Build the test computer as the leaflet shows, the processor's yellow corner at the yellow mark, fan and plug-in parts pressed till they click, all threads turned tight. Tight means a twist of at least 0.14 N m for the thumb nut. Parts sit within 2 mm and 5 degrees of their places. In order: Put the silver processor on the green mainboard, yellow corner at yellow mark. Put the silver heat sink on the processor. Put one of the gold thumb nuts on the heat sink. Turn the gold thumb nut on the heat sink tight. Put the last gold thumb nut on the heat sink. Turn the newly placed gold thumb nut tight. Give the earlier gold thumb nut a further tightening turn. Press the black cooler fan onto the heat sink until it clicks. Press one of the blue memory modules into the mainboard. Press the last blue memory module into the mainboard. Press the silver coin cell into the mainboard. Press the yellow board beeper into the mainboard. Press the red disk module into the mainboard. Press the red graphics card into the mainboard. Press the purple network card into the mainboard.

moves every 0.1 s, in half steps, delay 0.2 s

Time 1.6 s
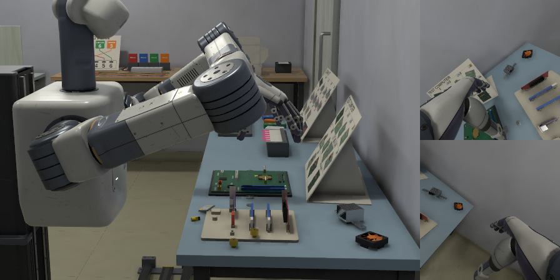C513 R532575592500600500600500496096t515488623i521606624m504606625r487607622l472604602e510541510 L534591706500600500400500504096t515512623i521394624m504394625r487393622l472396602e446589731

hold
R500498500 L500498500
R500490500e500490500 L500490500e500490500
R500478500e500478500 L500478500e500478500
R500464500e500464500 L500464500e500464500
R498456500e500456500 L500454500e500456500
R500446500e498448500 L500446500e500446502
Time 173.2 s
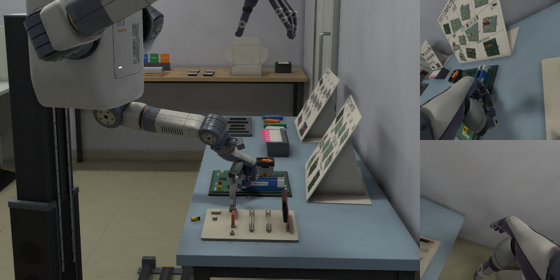C513 R531522614500600500596500472096t515488623i521606624m504606625r487607622l472604602e490488540 L524646727500600500420500440008t518472607i519442608m506456565r490458558l479459552e426586735

L472496591
L474520576
L482538549
L493542523
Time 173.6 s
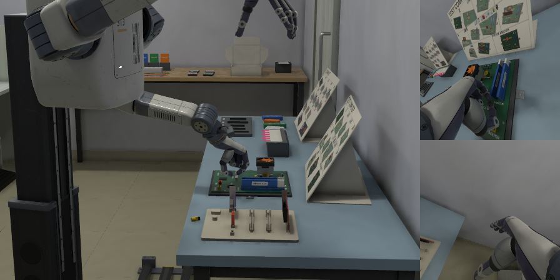C513 R531522614500600500596500472096t515488623i521606624m504606625r487607622l472604602e490488540 L518643746500600500420500440008t518472607i519442608m506456565r490457558l479459552e420574746

L501530504
hold
hold
hold
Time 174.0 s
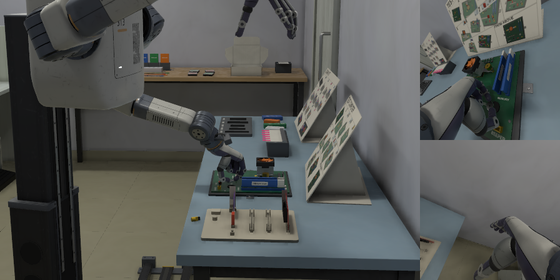C513 R532522614500600500596500472096t515488623i521606624m504606625r487607622l472604602e490488540 L517649750500600500420500440008t518472607i519442608m506456565r490457558l479459552e419574746

hold
hold
hold
L500510500e502502500
L502520498502500500500e505508495
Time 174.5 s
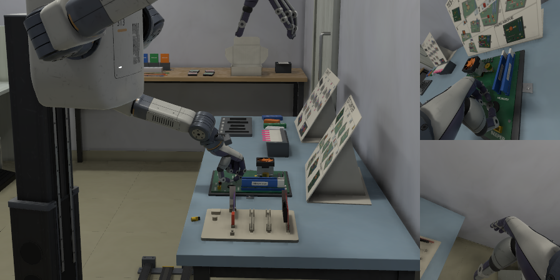C513 R531522614500600500596500472096t515488623i521606624m504606625r487607622l472604602e490488540 L517649750500600500420500440008t518472607i519442608m506456565r490457558l479459552e419574745

L502522498
L502514498
L500508500
hold
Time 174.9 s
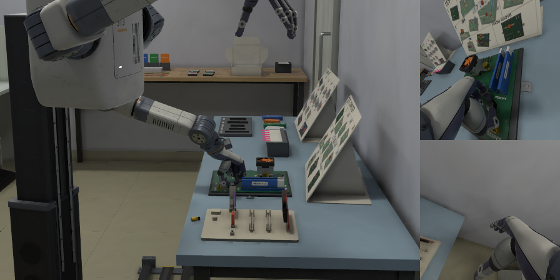C513 R531522614500600500596500472096t515488623i521606624m504606625r487607622l472604602e490487540 L517653750500600501420501440008t518472607i519442608m506456565r490457558l479459552e420575745

hold
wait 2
Lt500499499i500503499
Lt500499500i500501500
L500500500t500502500i500498500
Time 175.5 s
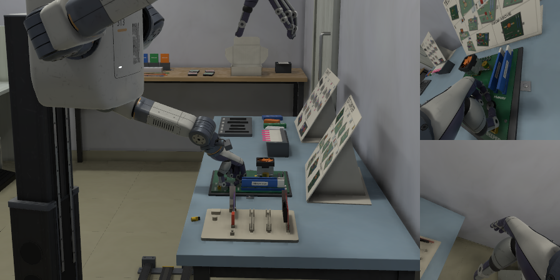C513 R531522614500600500596500472096t515488623i521606624m504606625r487607622l472604602e490487540 L517653750500600501420501440008t518472607i519442608m506456565r490457558l479459552e420575744

Lt500504500i500496500
hold
hold
Lt499502500
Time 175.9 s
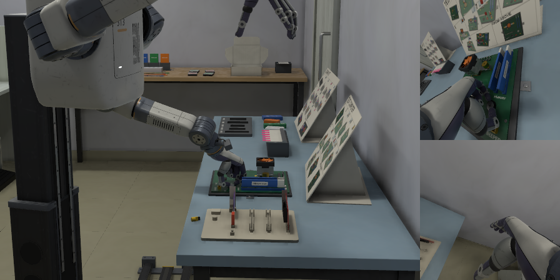C513 R531522614500600500596500472096t515488623i521606624m504606625r487607622l472604602e490488540 L517653750500600501420501440010t518473607i519440608m506456565r490457558l479459552e420575744

hold
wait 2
L496498501t500501500
L492492501498500500500
L490490501t500495500i500506500m500501510r500503508l500502507
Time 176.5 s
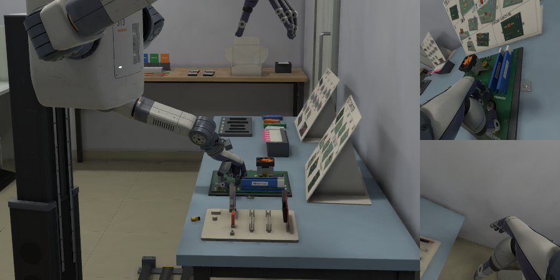C513 R531522614500600500596500472096t515488623i521606624m504606625r487607622l472604602e490487540 L517653750500600501420501440015t517476607i519438608m506456565r490457558l479459552e420575744

hold
Lt500495499i500506499
Lt500495499i500506499
Lt500495500i500505500
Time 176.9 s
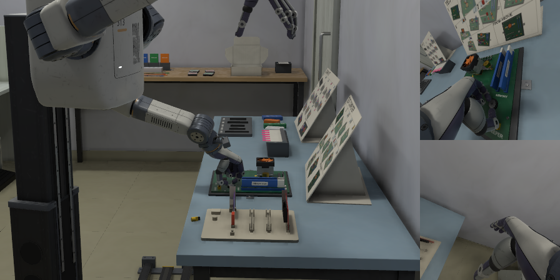C513 R531522614500600500596500472096t515488623i521606624m504606625r487607622l472604602e490487540 L516652750500600500420500440008t517473607i519443609m506457573r490460565l479461558e418574745

Lt500496500i500505500
Lt500495500i500503500
Lt500495500
Lt500495500
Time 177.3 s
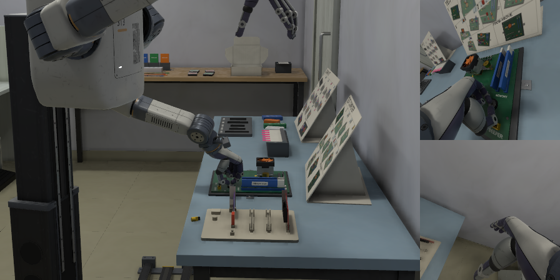C513 R532522614500600500596500472096t515488623i521606624m504606625r487607622l472604602e490487540 L516652750500600500420500440000t517467607i519448608m506457574r490460566l478461559e418574745

Lt500496500
Lt500495500
Lt500495500
L500502500t500499499i500501499
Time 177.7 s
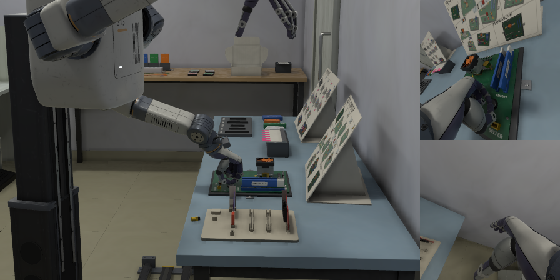C513 R531522614500600500596500472096t515488623i521606624m504606625r487607622l472604602e490487540 L516652750500600500420500440000t517462607i519449608m506457574r490460566l478461559e418574745

L500506500t501498498i501503498m500500498r500499499l500500499
L500510500m500500497r500499498l501500498
L500512500m500500497r500500497l501500497
L500512500m500500497r500500497
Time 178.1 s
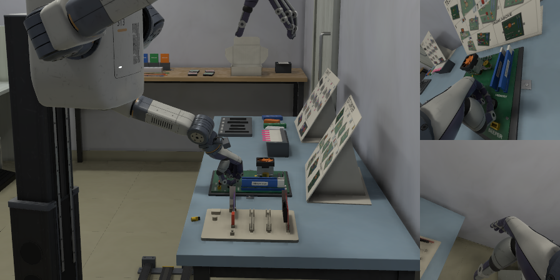C513 R531522614500600500596500472096t515488623i521606624m504606625r487607622l472604602e490487540 L516652750500600500420500440000t517460606i519449608m506457573r490460565l478461559e419574745

L498516500t501495498i501504498m500500497l500499498
L498520500t501493497i501506497m500500497r500500497l500500498
L498522500t501493497m500500497l500500498
L498522498m500500497r500500497l500499498
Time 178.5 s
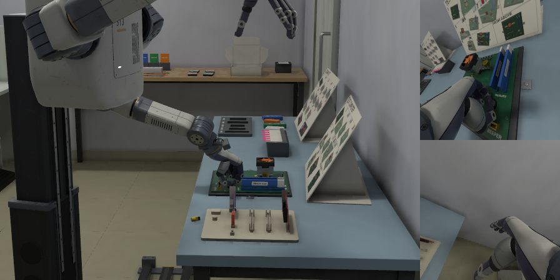C513 R531522613500600500596500472096t515488623i521606624m504606625r487607622l472604602e490487540 L516653750501600500420501440000t517460605i520450606m506457569r490460562l479460556e419575744

Lm500500497r500499497l500499498
Lm500500497l500499498
Lr500499498l500499498
Lm500499498r500499498
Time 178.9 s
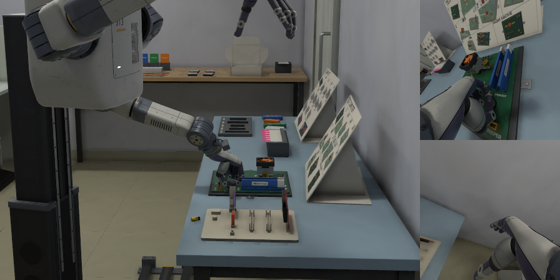C513 R531522613501600500596499472096t515488623i521606624m504606625r487607622l472604602e490487540 L516653750501600500420501440000t517460605i521450606m506457566r490459558l478459553e419575744

Ll500499499
L500520498
L500518498m500499499r499498499
L500506498
L500488498
L500466498
L500450500e495474521
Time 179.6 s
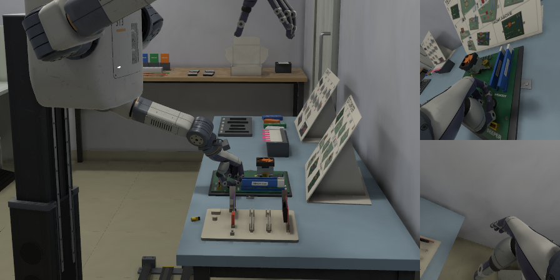C513 R531522613500600500596499472096t515488623i521606624m504606625r487607622l472604602e490488540 L516653750501600500420501440000t517460605i522450606m506455563r490457556l478458551e419575744

L498460498
hold
hold
L502500502
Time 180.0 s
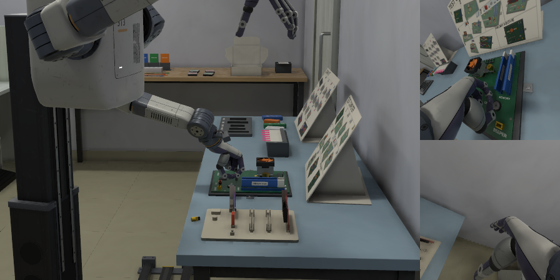C513 R531522614500600500596500472096t515488623i521606624m504606625r487607622l472604602e490488540 L516646750500600500420500440000t517460606i522450607m506455563r490457556l478458551e418571747

hold
Lt501495498i499504498
Lt501502506i497494509m500501502r500500501
Lt500523518i497474519m500501505l501501501
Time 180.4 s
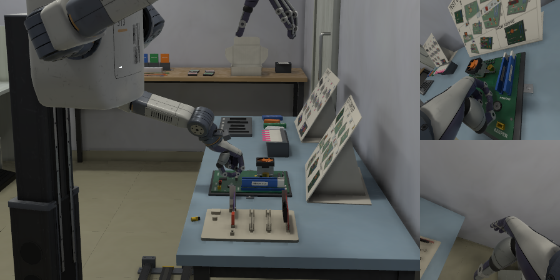C513 R532522614500600500596500472096t515488623i521606624m504606625r487607622l472604602e490487540 L516646750500600500420500440000t517460606i522450607m506455563r490457556l478458551e418571747

Lt496543518i497450517m500500506r500502505l500501501
Lt496544511i497452506m500500506r500501506l501503505
Lt500530501m500500506r500502508l500502504
Lt500515497i498489497m500501505
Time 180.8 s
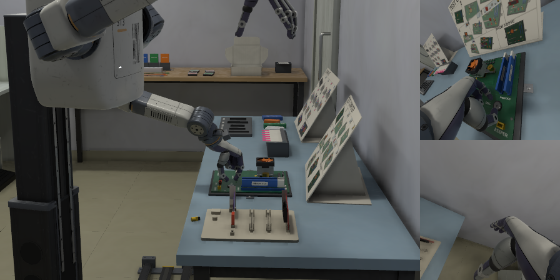C513 R531522614500600500596500472096t515488623i521606624m504606625r487607622l472604602e490488540 L516646750500600500420500440025t517480623i518425626m506456567r490457557l478459552e418571747

Lt501507498m500501504r500502503l500500502
Lr500500502
Lm500500501r500500501l501500502
hold
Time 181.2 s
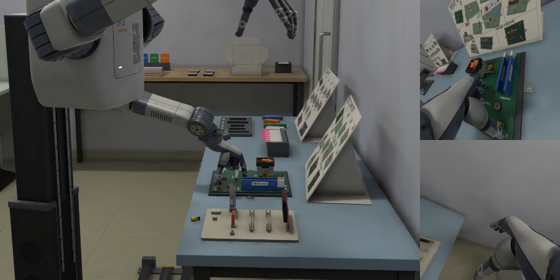C513 R531522614500600500596500472096t515488623i521606624m504606625r487607622l472604602e490488540 L516646750500600500420500440071t515511623i515394623m506457573r490460565l478461556e418571747

Ll501500502
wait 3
L497476494502504500500t500488501i500513502
L494456485504510499500t500483501i500519502
L488452469510520497500i500517501
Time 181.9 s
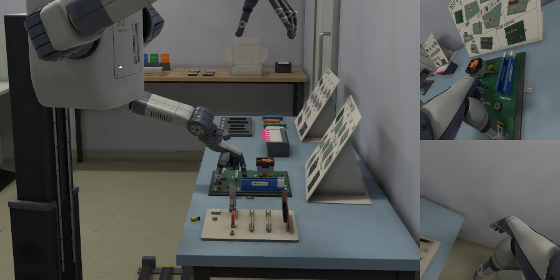C513 R531522614500600500596500472096t515488623i521606624m504606625r487607622l472604602e490488540 L516646750500600500420500440072t516512623i515394623m506457574r490460566l479461559e418571747

L482464458514528496500t500487500i500513500
L479480448515534494500t500486500i500513500
L479490446515536494500t500485500i500513500e473480496
L477500447515536494500t500488500i500512500
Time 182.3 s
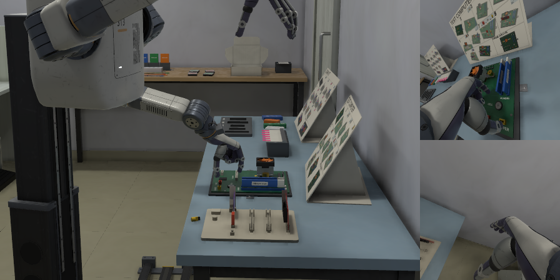C513 R531522614500600500596500472096t515488623i521606624m504606625r487607622l472604602e490488540 L514638745502600506414505449045t516495624i515414625m506457574r490460566l479461559e414567748

L477500447515536494500t500491500i500510500
L479500446515538494500t500492500i500504500
L479500446516538496500t500498500i500504500
L477500447516536496500t500497500
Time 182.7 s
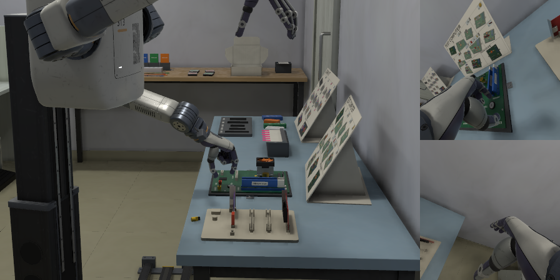C513 R532522614500600500596500472096t515488623i521606624m504606625r487607622l472604602e490488540 L510637735509598515405512472021t515479624i515429625m506457574r490460566l479461559e408564746

L477502447515536494500t499500500
L477500449517536494500t500494499i500506499m500500498r500500499l500500499e479488491
L477500449517536494500t500498500i500502500m500500499r501500500l500500501
L477500449515536494500t501494499i501506499m500500499r500500498l500500499
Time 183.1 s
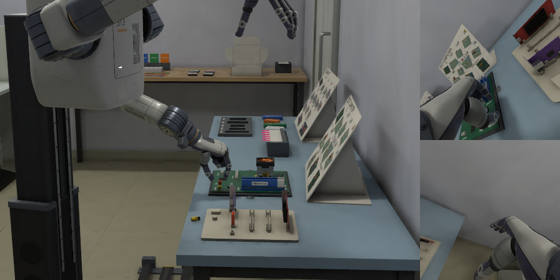C513 R532522614500600500596500472096t515488623i521606624m504606625r487607622l472604602e490488540 L506637725517596523402517498016t515475624i515433625m506457574r490460566l479461559e403562744

L477500449515536494500t500501500i500498500m500500501r500500501l500500501
L477500449516536496500
L477500449516536496500i499496501r500500501
L477500449515536494500
